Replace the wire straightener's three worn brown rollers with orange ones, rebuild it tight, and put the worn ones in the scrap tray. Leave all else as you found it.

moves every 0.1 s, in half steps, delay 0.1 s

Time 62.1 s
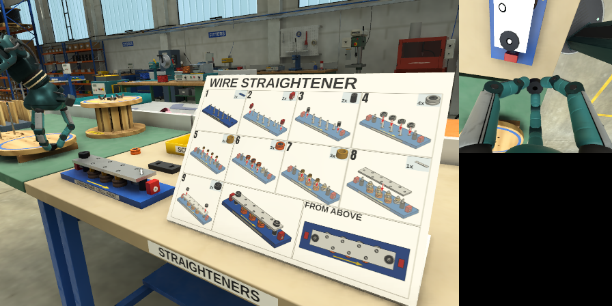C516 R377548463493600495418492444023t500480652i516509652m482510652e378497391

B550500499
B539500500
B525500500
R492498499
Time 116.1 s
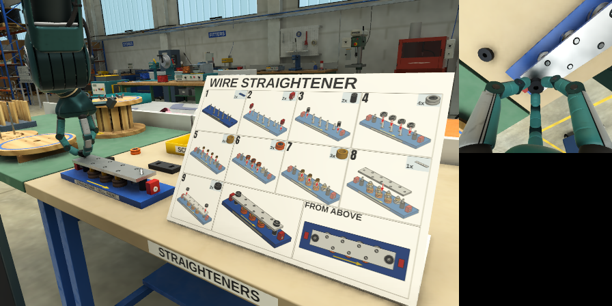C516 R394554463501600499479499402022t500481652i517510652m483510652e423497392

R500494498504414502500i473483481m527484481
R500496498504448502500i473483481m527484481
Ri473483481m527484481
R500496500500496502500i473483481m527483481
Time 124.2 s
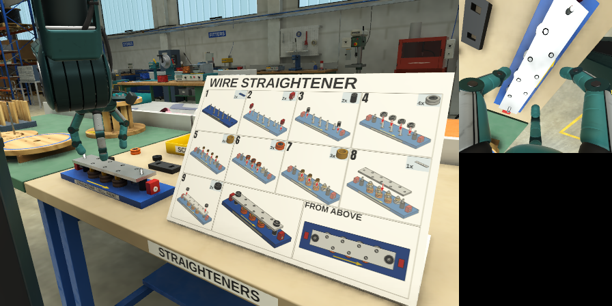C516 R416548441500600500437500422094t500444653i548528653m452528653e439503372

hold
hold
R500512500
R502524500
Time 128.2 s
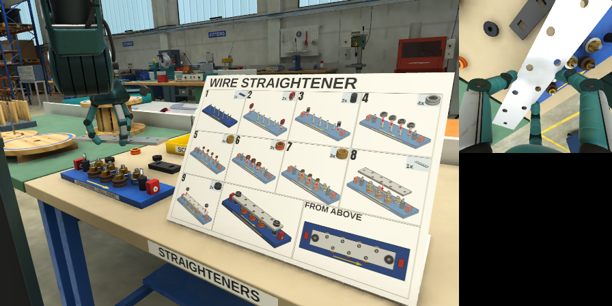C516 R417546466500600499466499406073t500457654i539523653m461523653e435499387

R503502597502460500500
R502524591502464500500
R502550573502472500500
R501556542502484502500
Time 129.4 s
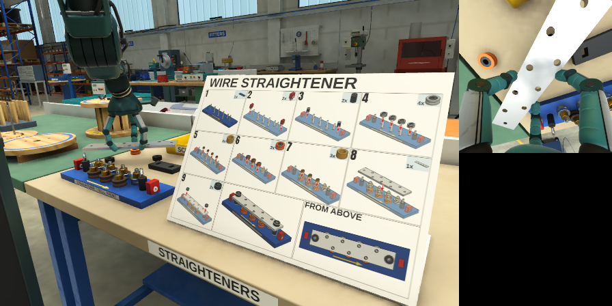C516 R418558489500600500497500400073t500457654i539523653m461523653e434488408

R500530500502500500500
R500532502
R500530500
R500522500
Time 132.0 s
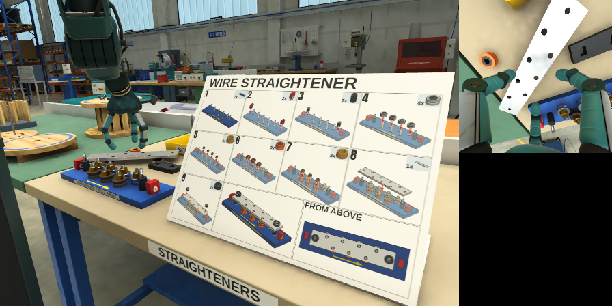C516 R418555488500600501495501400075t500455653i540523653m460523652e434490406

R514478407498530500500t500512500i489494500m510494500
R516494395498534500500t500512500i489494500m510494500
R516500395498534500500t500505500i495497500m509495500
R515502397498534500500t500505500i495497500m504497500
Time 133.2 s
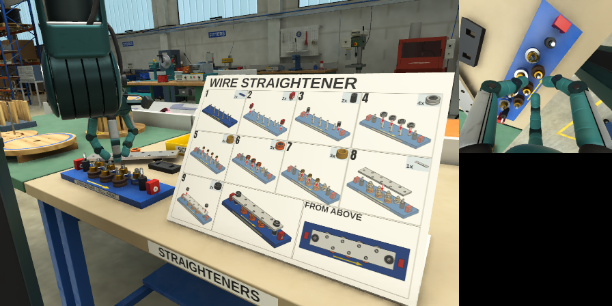C516 R426551432499600501438500422031t500476652i520512652m479512652e445505361

hold
hold
hold
R500506500
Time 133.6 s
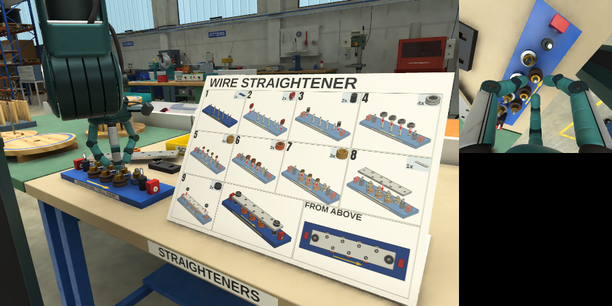C516 R427553432500600500437500422033t500476652i521512652m478512652e446505360

R500516500
R500526500
R500530500
R500528500
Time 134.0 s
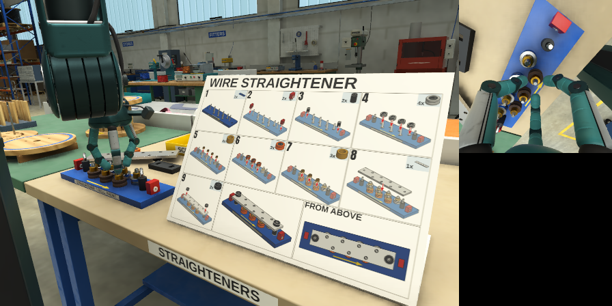C516 R427556432499600500437500422033t500476652i521512652m478512652e446505360

R500520500
R500512500
hold
hold
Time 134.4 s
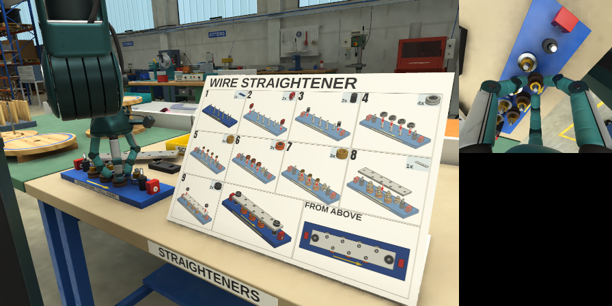C516 R427561432500600500437500422033t500476652i521512652m478512652e446505359

hold
Rt500505500i496498500m503498500
hold
Rt500505500i496497500m504498500
Rt500505500i495497500m504498500
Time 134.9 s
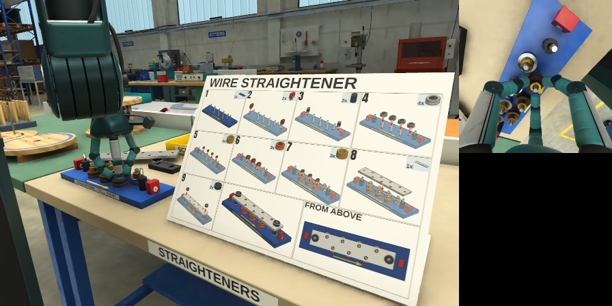C516 R426561432500600500437500422026t500480652i518511653m481511652e446505359

Rt500505500m504498500
Rt500505500i495497500m504498500
Rt500499500i495497500m504498500
R500498500t500499499i500500499m504498500
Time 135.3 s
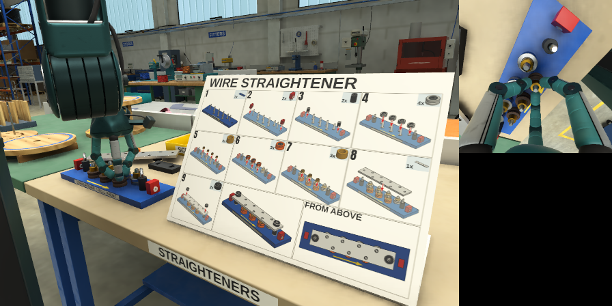C516 R427561432500600500437500422017t500484653i515508653m485509652e446505359

R500490500t500503499i497498499m501500500
R500478500t500508498i492496496m506497497
R500456500t500511496i487492493m511494494
R506440501t500509496i489494494m510494494
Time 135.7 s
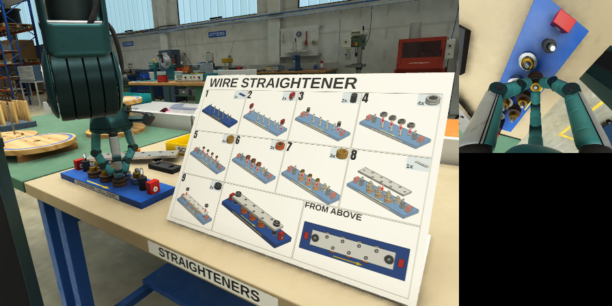C516 R427558432500600500437500422015t500485653i514508653m486508653e446505359

R533446510i489494494
R564466519t500509496i488493494m511494494
R588484526500498498500t500508496i489494494m509495495
R597494529i489494494
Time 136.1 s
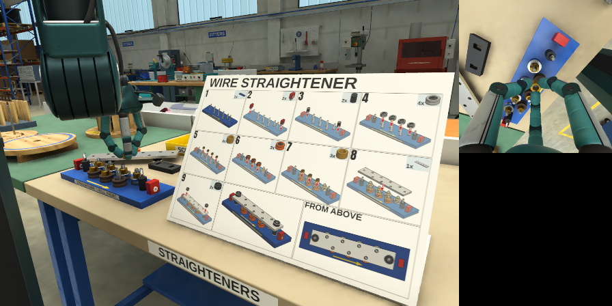C516 R435548434499600500437500422014t500485653i513508653m486508652e446505360

R599500529500498498500t500509496i488494494m511494495
R597502529t500510495i487493492m512493493
R594512527500498498500t500511495i485493492m514493493
R584528523i485493492
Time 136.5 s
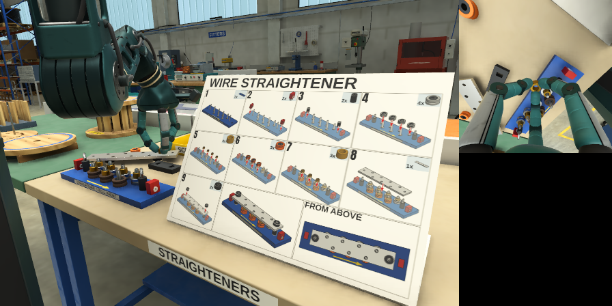C516 R455548440500600500438500421014t500485652i513507652m486508652e446505361

R557554516i486493493
R529572509i486493493
R510576503i485493492
R502566500i485493492
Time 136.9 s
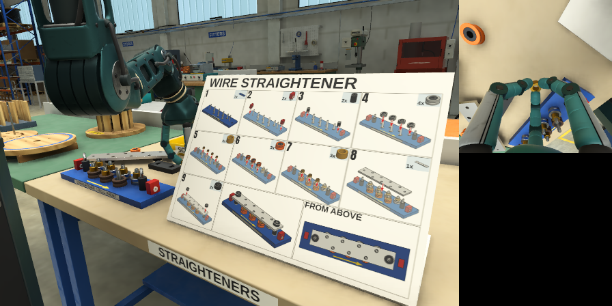C516 R466560443500600499439499421014t500486652i513507652m486508652e446505364

R498548500502498500500i485494492
R498532500i485494492
R498516500i485494492m514493492
Ri485494492m514493492
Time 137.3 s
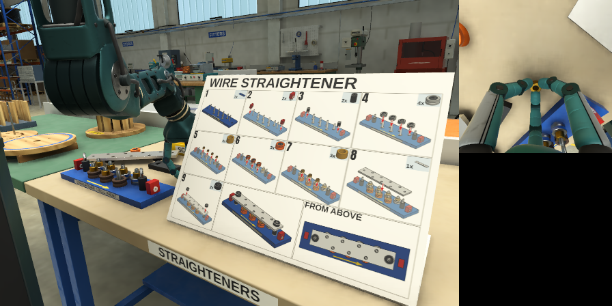C516 R466569443500600500440500420014t500486652i513507652m486508652e446505364

Ri485494492m514493492
R500500498i485494492m513493493
Rt500511494i485494492m513494493
Ri485495492m513494493
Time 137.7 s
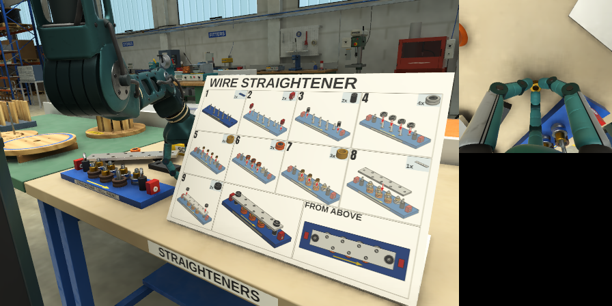C516 R465569443500600500440500420014t500486652i513507652m486508652e446505364

Ri485495492m513493493
Ri485495492m514493493
Ri485495492m514493493
Ri485495492m513494493
Ri485495492m514494493
Ri485496492m514493493
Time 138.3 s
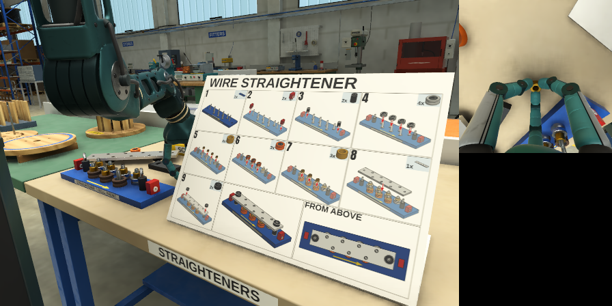C516 R465569443500600500440500420013t500486652i512507652m486508652e446505364

R502502500t500506498i492498497m507497497
Rt500500501i500500501m501500500
R500500500t500499500i501500500m499500500
Rt500499499i501501499m499501500
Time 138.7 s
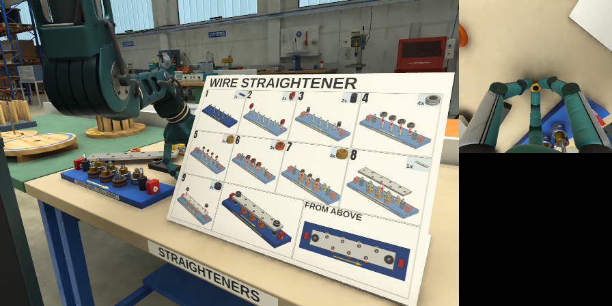C516 R466569443500600500440500420016t500485653i513508653m485509653e446504364

R500492500t500498499i501501499m498501500
R500476500t500498500i502501500m498501500
R494448499t500492500i507504500m494504500
R484420498m495503500
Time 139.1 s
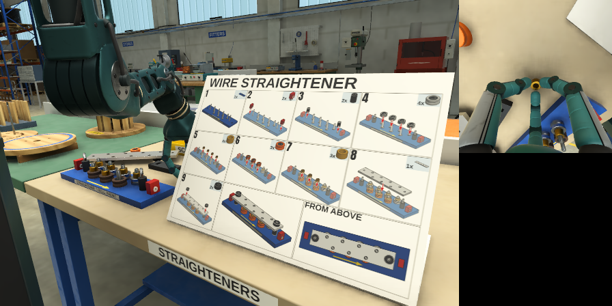C516 R466566443500600500439500420020t500482652i515509652m483510653e446505364

R462412498
R432426496498502500500
R406452496
R392476496
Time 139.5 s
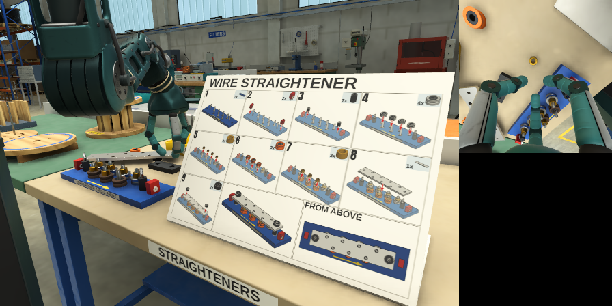C516 R456550442500600500439501421033t500475652i521512652m478513653e446505363

R388492496500502502500
R386498493500504502500
R386500493
R386504493
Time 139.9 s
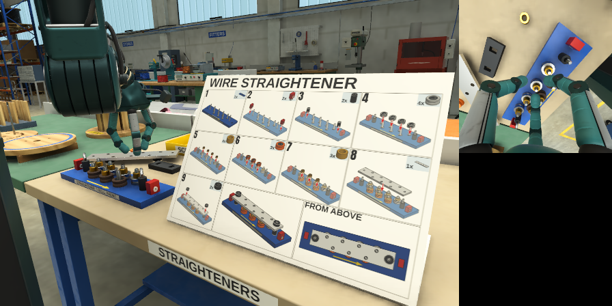C516 R433548441500600501438501422033t500475652i521512652m478513653e444504366

R406522496
R440550497
R472564499
R492554499500502502500
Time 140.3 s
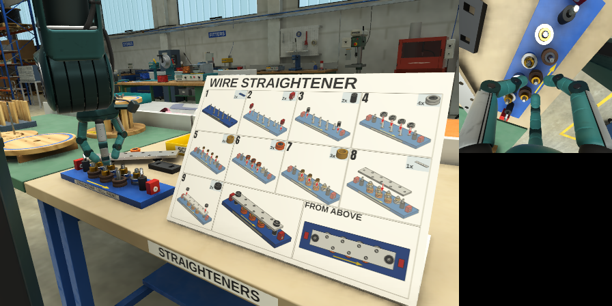C516 R416555440501600500437500422033t500475652i521512652m478513653e440504370

R500532500
R502514500
hold
hold
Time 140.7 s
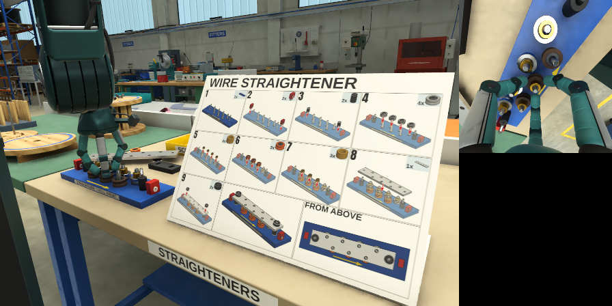C516 R416561441500600500437500422033t500475652i521512652m478513653e439504371

hold
Rt500504500i496498500m505497500
hold
Rt500504500i496498500
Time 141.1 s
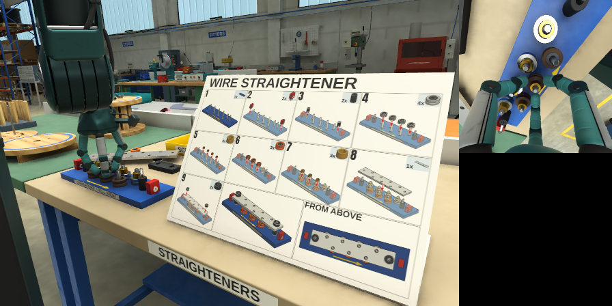C516 R416561441500600500437500422029t500477652i520511652m480511653e439504370

Rt500504500i496498500m505497500
Rt500504500i496498500m505497500
Rt500504500i496498500m505497500
Rt500504500i496497500m501499499
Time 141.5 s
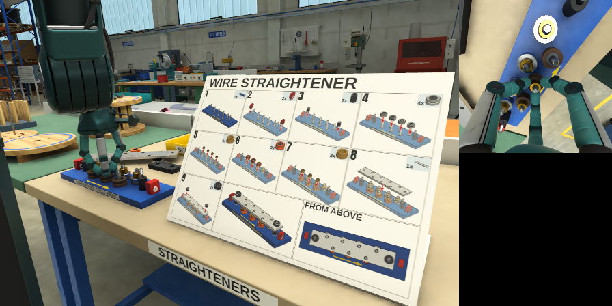C516 R416561441500600500437500422018t500482652i515509652m485509653e439504370

Rt500499500i496497500m500500499
R500490500t500502499i497498498m505497498
R500478500t500506497i492496495m511494495
R500456500i494496496
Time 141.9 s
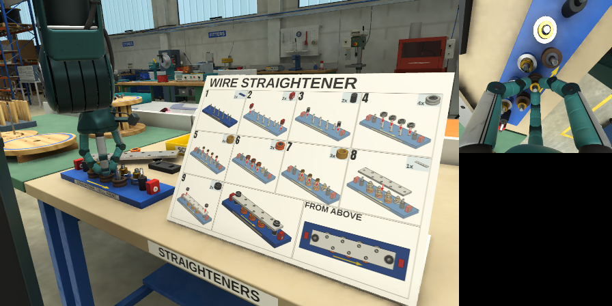C516 R416559440500600500437500423016t500483652i513508653m486508653e439504370

R506440501t500507497i492496496m511494495
R539446508500502500500m511493494
R575466516500504500500t500508497i490495495m512492494
R602486521498506500500t500507497i492495496m511493494
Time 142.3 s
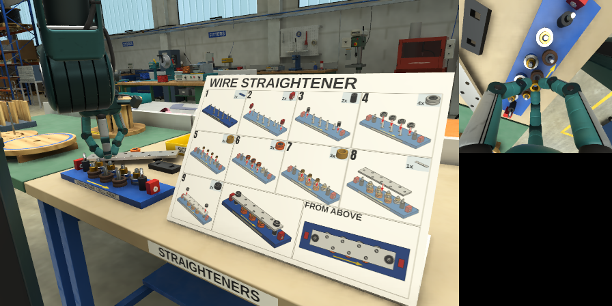C516 R421549442500600500436500423014t500484652i513507652m486508653e440504371

R610496522500506498500
R612504523500506498500
R604512522500506498500i490495495m512492494
R581540517t500509496i489494494m514491493
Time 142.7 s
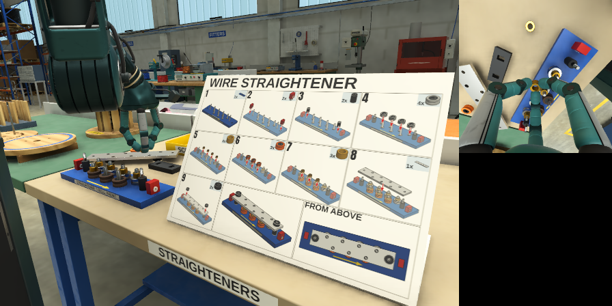C516 R443549446499600500433499426014t500484652i513507652m486508653e444504369

R551568512502502498500t500510495i488493493m515491491
R524584505m515491491
R506580501m515491491
R500560500
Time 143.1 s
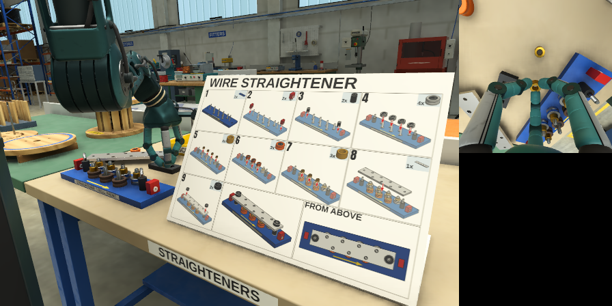C516 R453562448500600500432500427014t500485652i513507652m487508653e445504369

R498540500500500500500
R498520500
Rt500506497i492496496m510493494
Rt500507497i491496496m511493494
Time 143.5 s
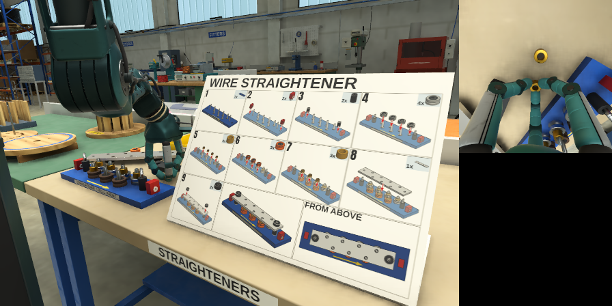C516 R452569448500600500432500427014t500484652i513507652m487508653e445504370

Rt500506497i492496496m510493494
Rt500505498i494497497m508495496
Rt500502499i498499499m503498499
Rt500499500i501500500m499500500
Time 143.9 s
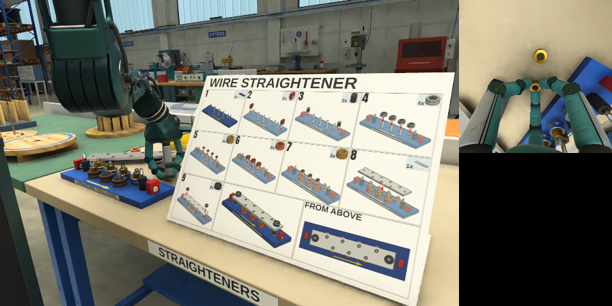C516 R452569448500600500432500427015t500484652i513508652m487508653e445504370

Rt500499500m499501500
R500498500t500498500i501501500m498501500
R500484500t500498500i502501500m498501500
R500464502t500494500i505503500m494504500
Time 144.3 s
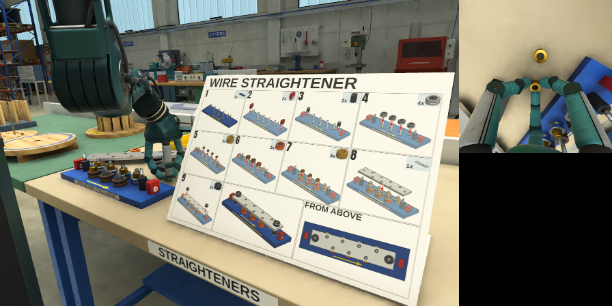C516 R452569448500600500432500427019t500482652i515509652m485509653e445504370

R490434501t500494500i506504500m494504500
R476414499
R450416500500498500500
R423436504
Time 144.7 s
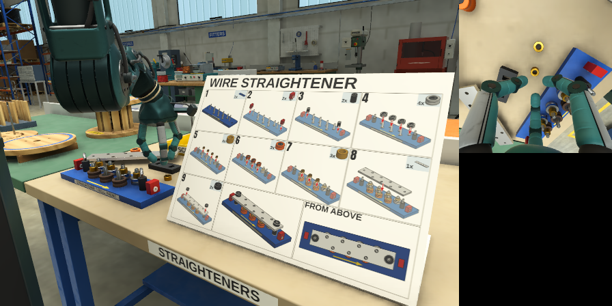C516 R449555448500600500432500427032t500476652i520512652m479512653e445504369

R401462505500496500500
R393484504498494500500
R389498502498494500500
R389500502498496502500
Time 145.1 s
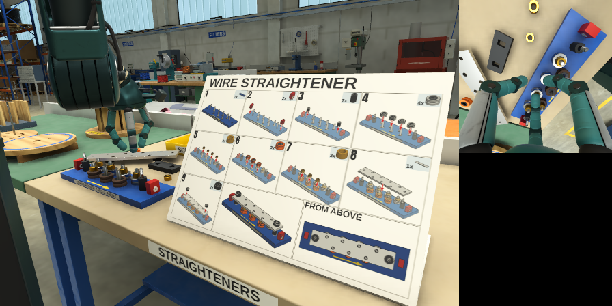C516 R429548449501600500434501425033t500475652i521512652m478513653e441503374

R391502502500496502500
R397510503500496502500
R427536502500496502500
R462560502
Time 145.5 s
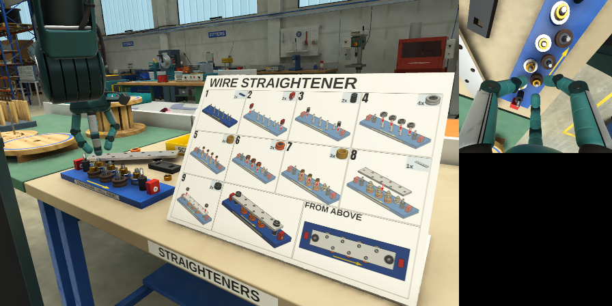C516 R408550449501600500436501423033t500475652i521512652m478513653e433501380

R490560499
R498542500
R502522500
hold
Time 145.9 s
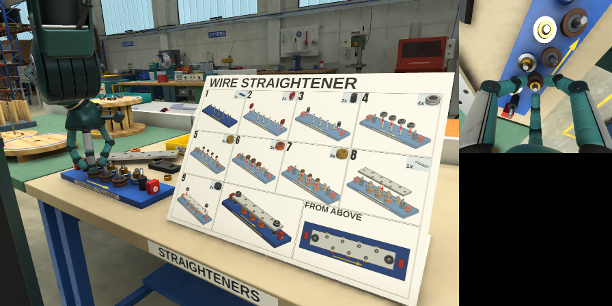C516 R405561449500600500437500422033t500475652i521512652m478513653e431501381

hold
hold
Rt500504500i496498500m505497499
hold
